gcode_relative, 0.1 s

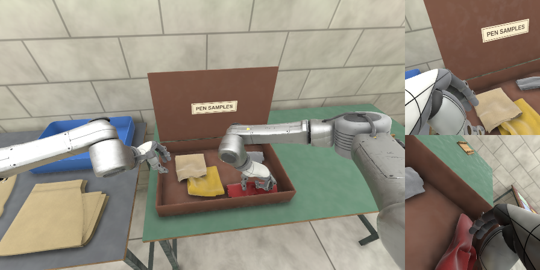R 482 -262 874, -16 -2 -99, -12 -99 4, 71, tips 12 7 134, 25 94 135, 6 94 135, -11 44 72. L 540 74 994, 0 -44 -90, -100 0 0, 35, tips 14 -25 134, 25 -76 135, 7 -76 135, -11 -44 72. Base. Camera 135 -10 1510, 72 -9 -69, -12 -99 0

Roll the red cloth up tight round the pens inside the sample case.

T1 G91 G1 X0.0 Y0.0 Z-3.6 A0.0 B0.0 C0.0 S71.0
